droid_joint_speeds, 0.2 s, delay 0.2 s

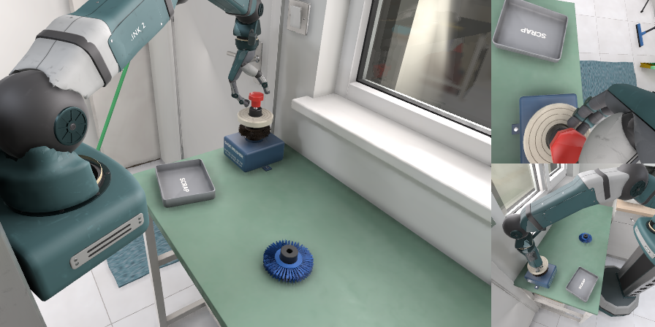R joints -13 60 53 67 -102, 697 108 213, 25 -55 -80, -33 73 -60, 58, tips 15 10 124, 21 83 125, 4 83 125. Torso joints 711. Camera -122 -455 625, 68 49 -55, 60 -80 3

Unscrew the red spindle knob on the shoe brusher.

[0.10, 0.33, -0.64, 0.32, 2.16, 0.40, 0.000, 0.000, 0.000, 0.000, 0.000, 0.000, 0.000, 0.000, 0.000, 0.000]
